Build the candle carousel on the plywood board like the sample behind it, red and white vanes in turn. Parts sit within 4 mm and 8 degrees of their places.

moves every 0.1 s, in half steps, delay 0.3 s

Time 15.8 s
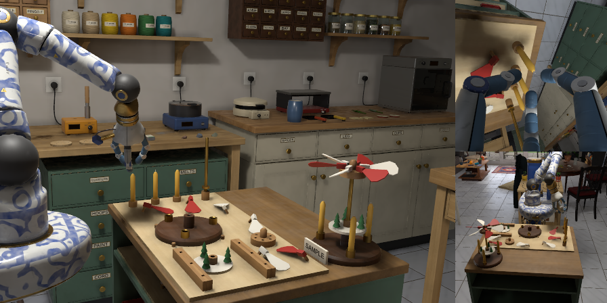C512 R432588611496590544493456589030t500477647i520512647m480512647e364494566

R500548523e511524536
R499534515t500501500e507518525
R499520509
R499510504
hold
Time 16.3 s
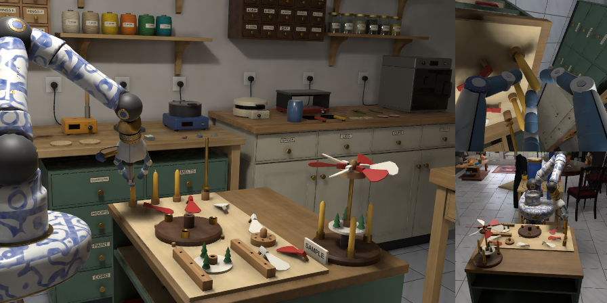C512 R432601617496590544493456589028t500478647i519511647m481511647e368500575

hold
Rt500503500i497499500m503499500
Rt500505500i495497500m505497500
Rt500505500
Rt500505500i495497500m505497500
Rt500505500i495497500m505497500
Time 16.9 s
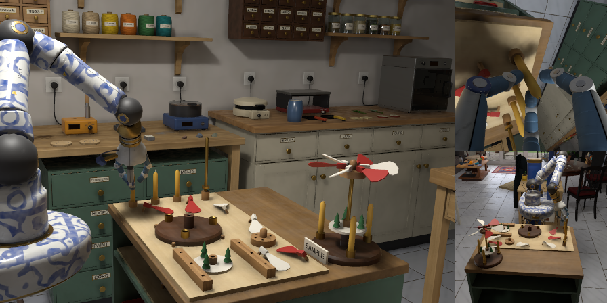C512 R432602618496590544493456589022t500481647i517510647m483510647e368501576

Rt500505500i495497500m505497500
Rt500501499i498499499m502499499
Rt500505497i493496496m507496496
Rt500509495i488493492m512493492
Rt500511494i486492491m514492491
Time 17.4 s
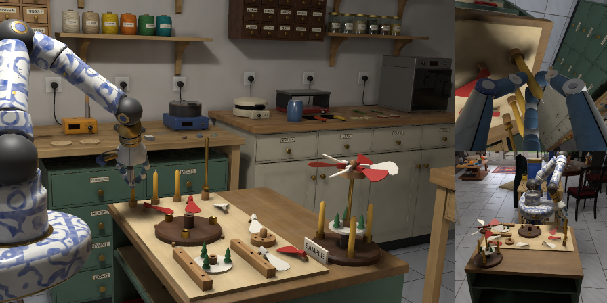C512 R432602618496590544493456589012t500486647i513507648m488507648e368501576

hold
Rt500510495
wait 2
R500484500
R505468496500502500500
R532456482498512501500
